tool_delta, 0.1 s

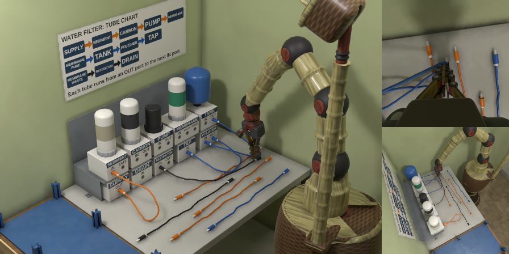R 288 1387 2154, 16 98 13, 66 -1 -75, 0. Camera 1418, 0 50 87, 100 0 0

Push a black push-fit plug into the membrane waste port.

R502513503495498503518
